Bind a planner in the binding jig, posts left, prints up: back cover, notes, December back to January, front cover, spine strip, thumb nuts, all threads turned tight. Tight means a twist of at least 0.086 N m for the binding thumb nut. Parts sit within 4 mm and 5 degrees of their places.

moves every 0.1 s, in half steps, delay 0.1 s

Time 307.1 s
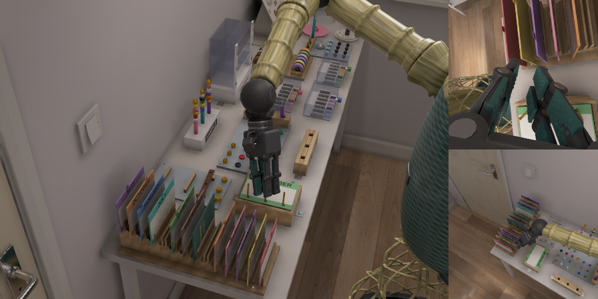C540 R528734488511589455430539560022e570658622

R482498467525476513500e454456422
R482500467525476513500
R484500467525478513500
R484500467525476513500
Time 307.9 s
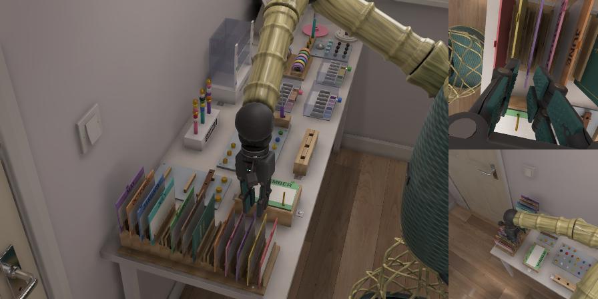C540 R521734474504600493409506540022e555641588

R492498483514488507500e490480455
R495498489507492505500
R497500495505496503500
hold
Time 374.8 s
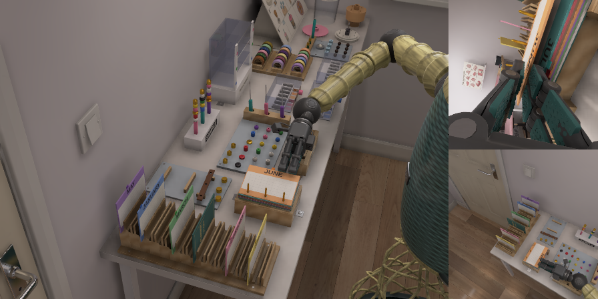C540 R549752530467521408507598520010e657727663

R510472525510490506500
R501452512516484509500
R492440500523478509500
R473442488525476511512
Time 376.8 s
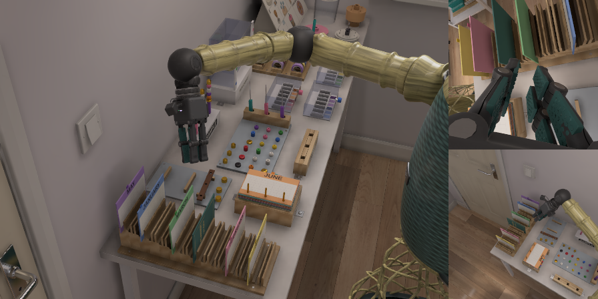C540 R480723509511585449435545561022e560702618

R440496478526476515500e445456426
R440496480526476515500e451458427
R440496480528476514500
R442496480528476514500
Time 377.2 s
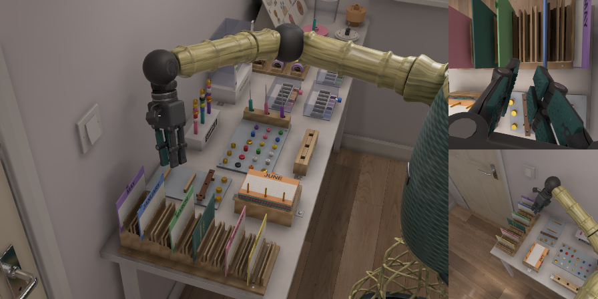C540 R467722504510594468421527555022e549692602

R442496480525476513500
R443496482525476513500e467464423
R443498482526476515500e474468428
R449500483521478514500e478472435
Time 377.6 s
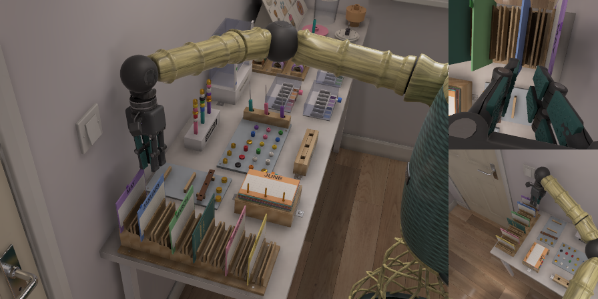C540 R455721500505599488410510543022e541683585

R458498487519482510500e484478446
R470498492514486507500
R480502494510492506500
R489502498505496505500
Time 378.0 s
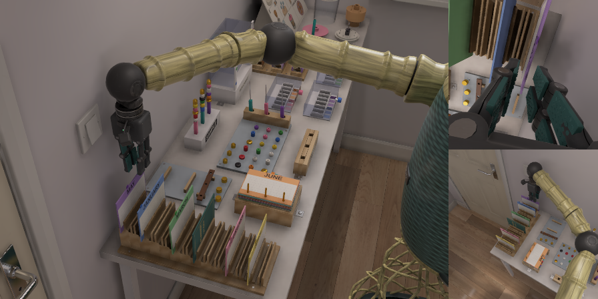C540 R448720498501600499406501534022e538679575

R496500499
hold
hold
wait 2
R500514500500500500494
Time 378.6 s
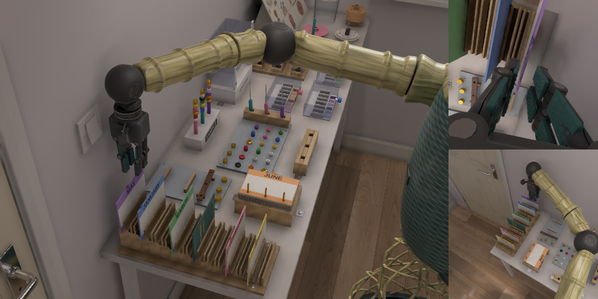C540 R447720498500600500406500534022e538679575

R498528500
R497540503
R498540502e499524504
R500532500e501524506
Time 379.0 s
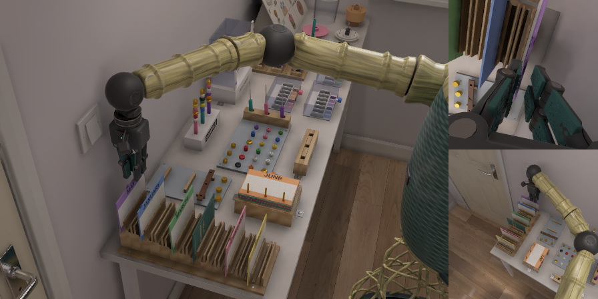C540 R446727498500600500406500534016e538682576

R500518498
R500506500
hold
R500500500500500500484
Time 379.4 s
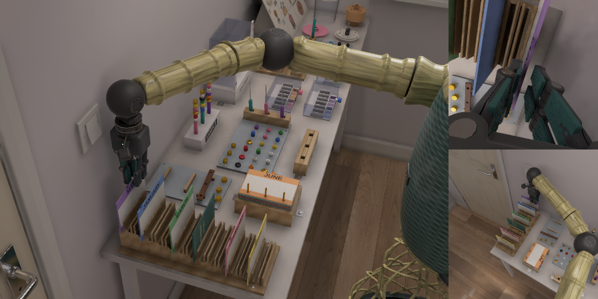C540 R447730498500600500406500533016e538684576

hold
hold
hold
hold
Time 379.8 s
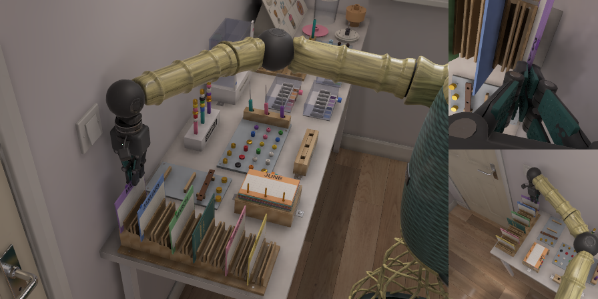C540 R446730498500600500406500534002e538684576

hold
R500484500
R500466500
R500438500e503470497
R500416500e502462491
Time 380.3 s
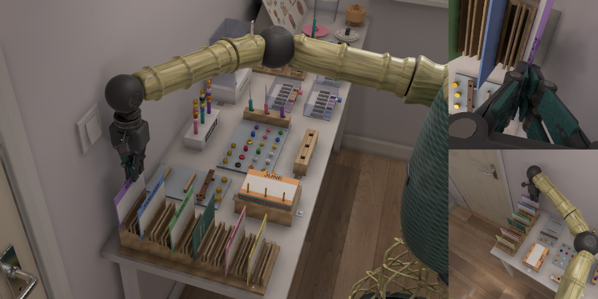C540 R446723498500600500406500534002e538680575

R502402500500500500500e506452490
R506402501498500498500
R515418505495504497500e513442505
R526442507491510496500e518454525
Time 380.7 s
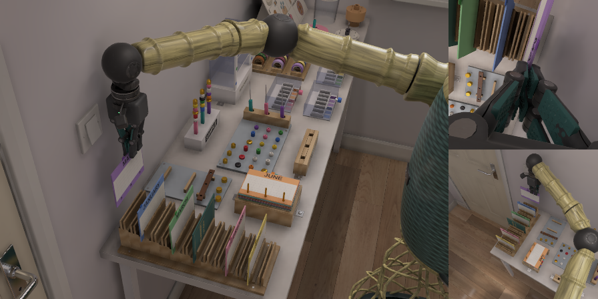C540 R448703499501600498406501535002e540669574

R541472511484516491500
R554494515477520489500
R562512519475522487500
R567516518474524485500e530544588
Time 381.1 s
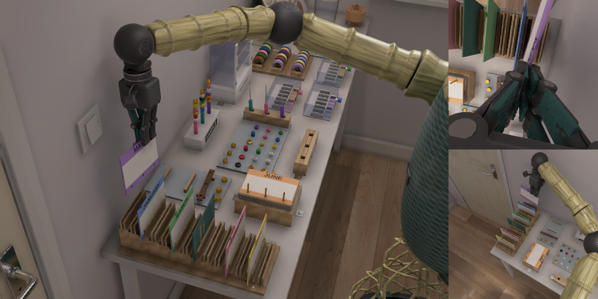C540 R459701502505599484412512546002e545669588

R569518516472524486500e532552587
R567518516472524486500e538554588
R567518518474524485500e541554585
R569520517474526485500e545552582
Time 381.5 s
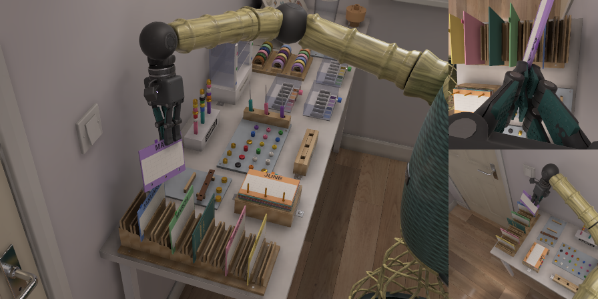C540 R473704505509593464424530557002e553680606

R569520517474524485500e553554584
R569522517472524486500e557558582
R567522518472524486500e558558575
R567526518472524486500e564558576
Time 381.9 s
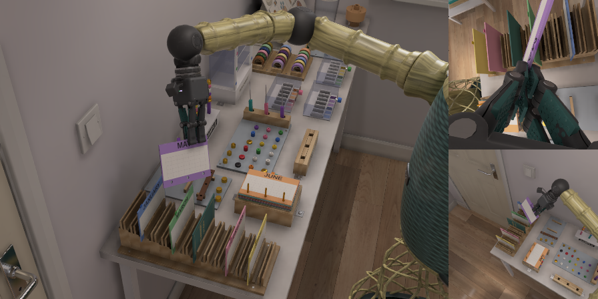C540 R488709509509583445439548563002e565691624

R567526518473524488500
R567528518474524485500e572556568
R567530518474524485500e575560563
R565532516473524488500e584554563
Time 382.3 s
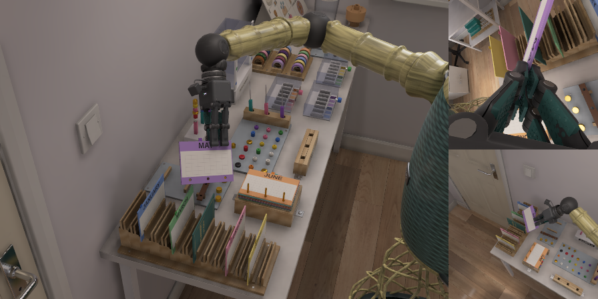C540 R502715513505570429455565562002e580702638

R565532516473524488500e587552559
R567534518473524488500e594554557
R567538518472524486500e598548552
R567538518474524485500e601540549
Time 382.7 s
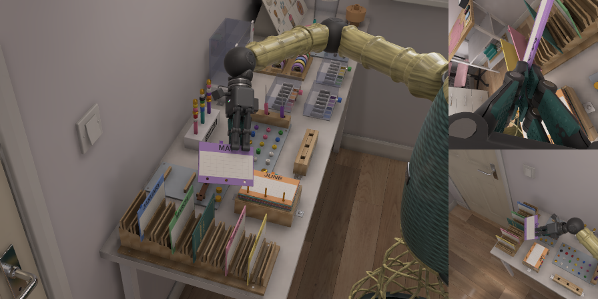C540 R516722516496555416473580554002e600712651

R565540518475524487500e604538545
R565540518475524487500e608532542
R565540518475524487500e608530536
R565538518475524487500e607524530
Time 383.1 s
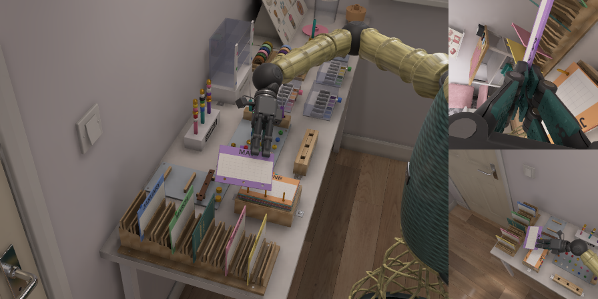C540 R530730520484539409490591541002e623719659

R563538517475524489500e606522524
R559536516477522489500
R550530514479518490500
R539524512484514493500
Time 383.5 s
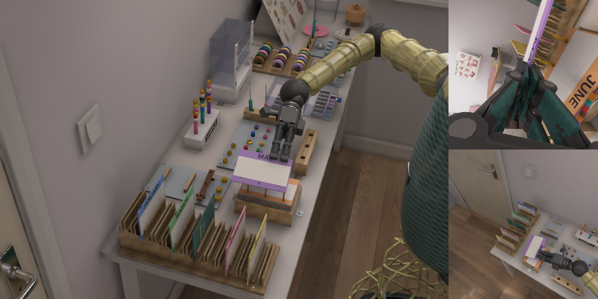C540 R543738524472525407503597525002e644722663

R526518507490510494500
R515510503493506497500
R506504501
hold
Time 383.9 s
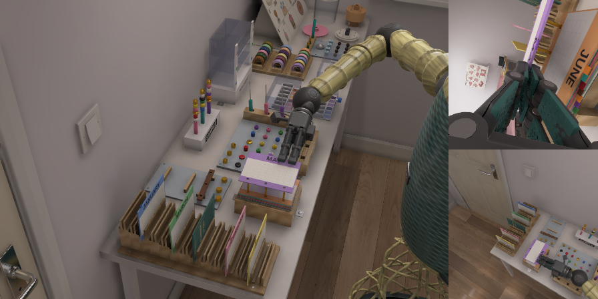C540 R547741525467520408506598519002e650723664

hold
hold
R502506498500500498500
R502512498
R500516498
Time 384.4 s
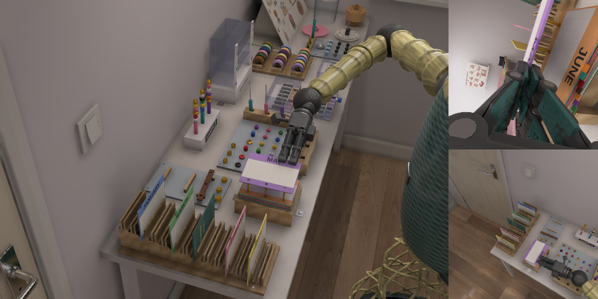C540 R547742525468520408507598519002e650723664

R500518498
R500520498
R500522498
R500526498
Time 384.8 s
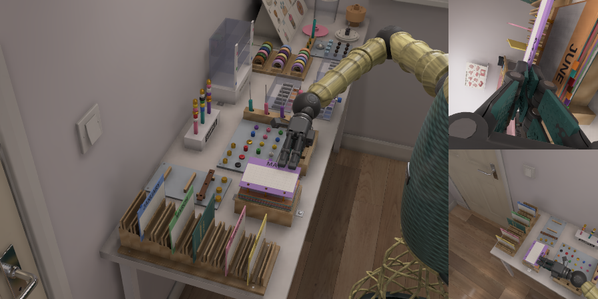C540 R547746525468520408507598519002e650725664

R502528500
R502522500502500500500
R500512498
R500504498
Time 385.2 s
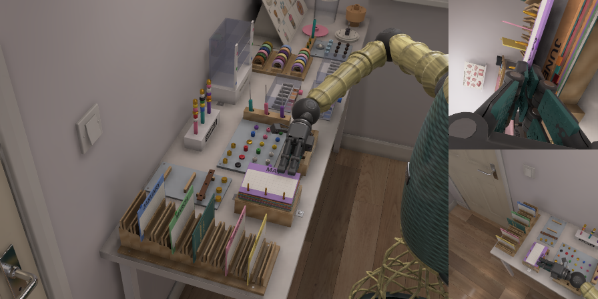C540 R547751525468521408507598520002e650726663

hold
hold
hold
R500500498500500500510
R500500498500500500504
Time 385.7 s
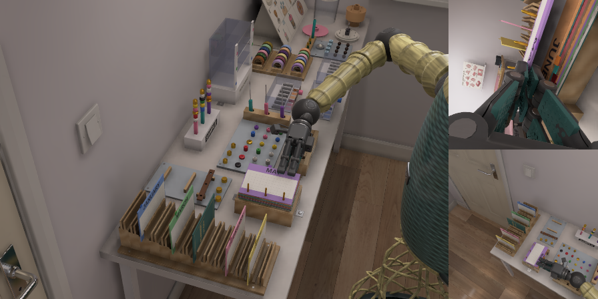C540 R547751525468521408507598520008e650726663

R501500504
R505500511e519504502
R509500523
R513502532
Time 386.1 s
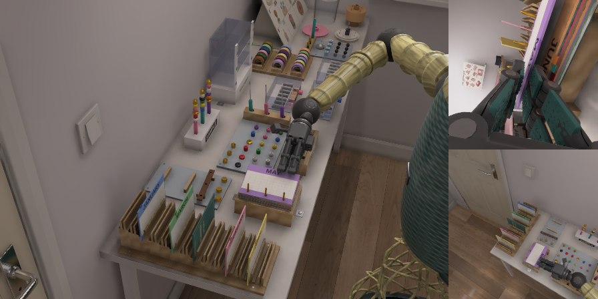C540 R548751527468521408507598520010e654726663

R512492534502498502500
R510474525509492504500
R505458511516486507500
R500444498521478510500
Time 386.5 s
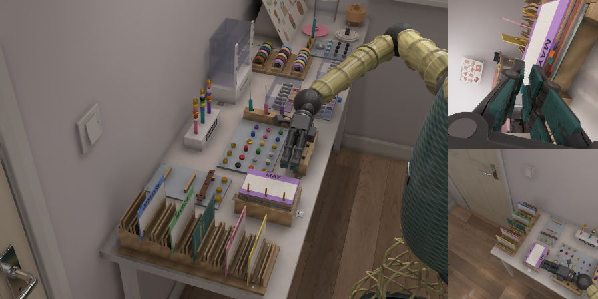C540 R550746533472526408503596526010e657720665

R494446483523474513512e447488499
R489458468525474513500e427504494
R483472452525476511500
R479484441525476511500
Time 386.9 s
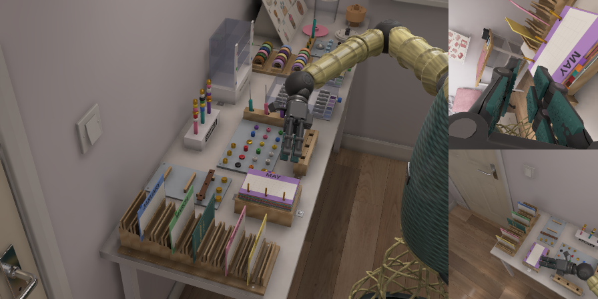C540 R548737527486541410488590543022e642719664

R477490433525476513500
R477490433525476513500e378500466
R478490435525476513500e378498457
R476492438525476511500
